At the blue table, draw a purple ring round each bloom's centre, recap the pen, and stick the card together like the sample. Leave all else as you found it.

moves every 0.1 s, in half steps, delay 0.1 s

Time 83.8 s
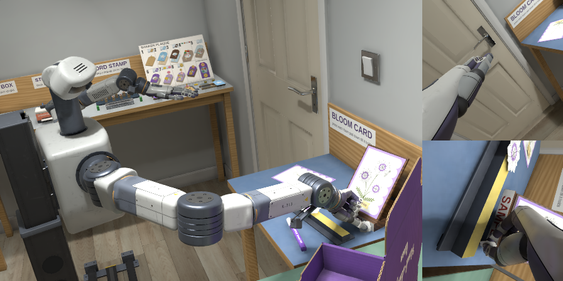C522 R575684515572567482506521598000t515538624i517552625m507544568r490540560l479540554e473629458 L442641679534594501406534498029t555396574i527357597m504347602r483355597l460377585e326629694

hold
hold
Rr499501499
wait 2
R498496500
R496492498
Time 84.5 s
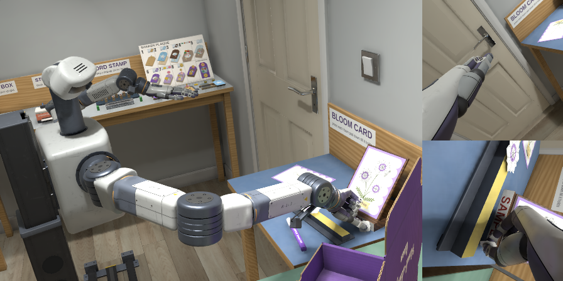C522 R575683515572567482506521598000t515538624i517552625m507545566r490542559l479541554e473629458 L442641679534594501406534498029t555396574i527357597m504347602r483355597l460377585e326629694

R494484497
R491478495
R487468493
R485458490
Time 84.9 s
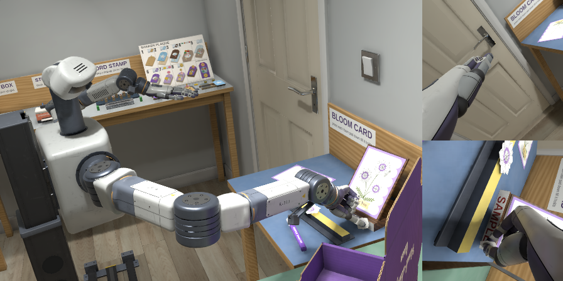C522 R573679514572567482506520598000t515538624i517552625m507545566r490542559l479541554e471628456 L442641679534594501406534498029t555396574i527357597m504347602r483355597l460377585e326629694

R476452487
R474452485
R483470490
R494488497
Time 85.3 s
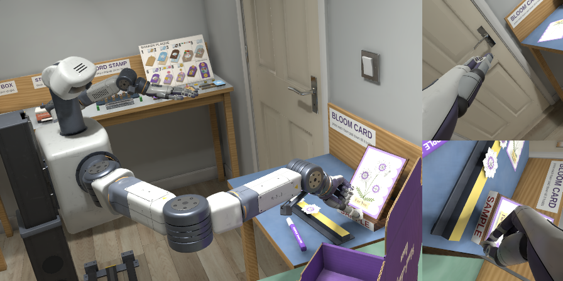C522 R568670511572567482506520598000t515538624i517552625m507545566r490542559l479541554e467627452 L442641679534594501406534498029t555396574i527357597m504347602r483355597l460377585e326629694

hold
hold
R488498521508508497500
R475496545516516496500
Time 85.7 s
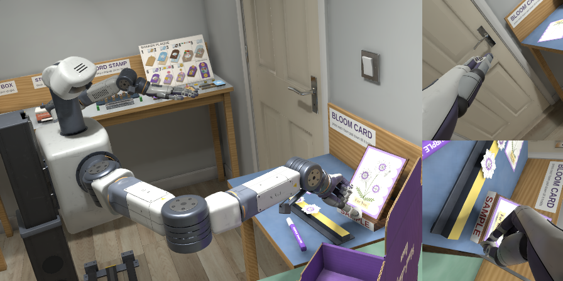C522 R568669513572567482508519598000t515538624i517552625m507545566r490542559l479541554e467627452 L442641679534594501406534498029t555396574i527357597m504347602r483355597l460377585e326629694

R464494569523524493500
R455492584529530493500
R452488592533530492500
R452488592535532490500
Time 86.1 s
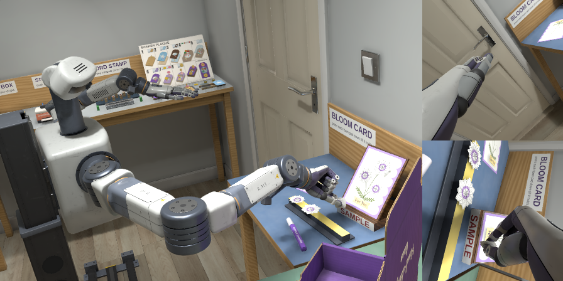C522 R559668529572567481527499596000t515538624i517552625m507545566r490542559l479541554e467628452 L442641679534594501406534498029t555396574i527357597m504347602r483355597l460377585e326629694

R454490590535532490500
R458490591535532490500
R469492596535532490500
R481498599535532490500
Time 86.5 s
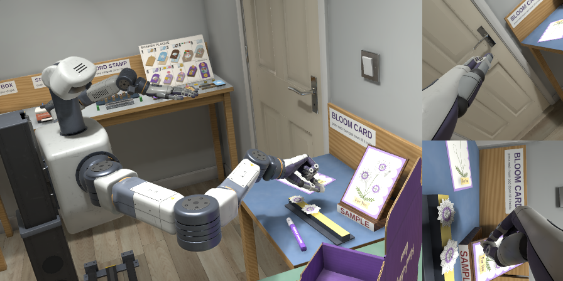C522 R550666549572566480547473584000t515538624i517552625m507545566r490542559l479541554e475632460 L442641679534594501406534498029t555396574i527357597m504347602r483355597l460377585e326629694

R496506601533532490500
R508510600531532490500
R516514599531530490500
R519514598531528490500
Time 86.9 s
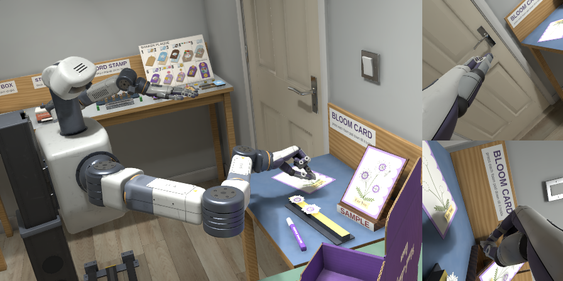C522 R551668570572566480562452563000t515538624i517552625m507545566r490542559l479541554e488639482 L442641679534594501406534498029t555396574i527357597m504347602r483355597l460377585e326629694

R522516600529528493500e537536629
R521516598529528493500e525536628
R519516594527528491500e515532625
R518520585525524491500
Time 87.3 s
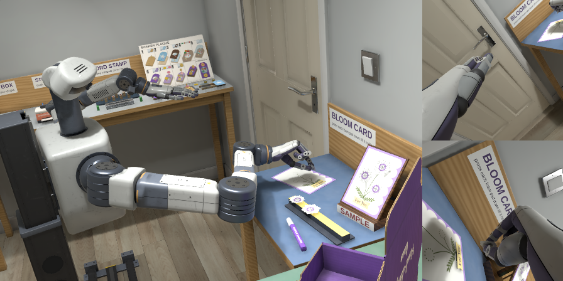C522 R556671591572566479569437537000t515538624i517552625m507545566r490542559l479541554e494647508 L442641679534594501406534498029t555396574i527357597m504347602r483355597l460377585e326629694

R513528563519518494500
R509536541514512496500
R504536520506506497500
R501528506
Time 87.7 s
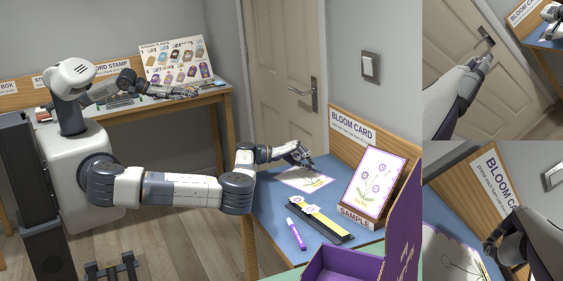C522 R558678600572566479570432523000t515538624i517552625m507545566r490542559l479541554e493653522 L442641679534594501406534498029t555396574i527357597m504347602r483355597l460377585e326629694

R500516500500500500500
hold
hold
hold
R500508500
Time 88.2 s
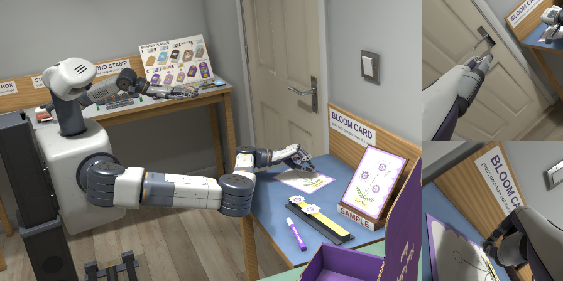C522 R558680601572566479570432523000t515538624i517552625m507545566r490542559l479541554e492654523 L442641679534594501406534498029t555396574i527357597m504347602r483355597l460377585e326629694

R502516500
R502518500
R500514500
R498510500
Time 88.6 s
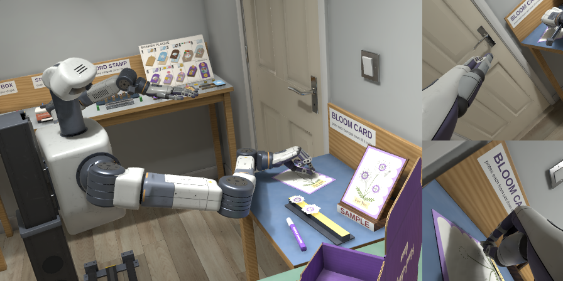C522 R558683600572566479570432523000t515538624i517552625m507545566r490542559l479541554e492656523 L442641679534594501406534498029t555396574i527357597m504347602r483355597l460377585e326629694

R500506500
hold
R500502500
hold
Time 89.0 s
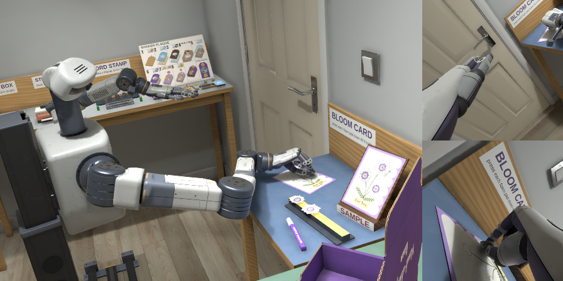C522 R558684600572566479570432523000t515538624i517552625m507545566r490542559l479541554e492656523 L442641679534594501406534498029t555396574i527357597m504347602r483355597l460377585e326629694

hold
Rt500505499i501496499
Rt500502500i500499500
Rt500499500i500501500
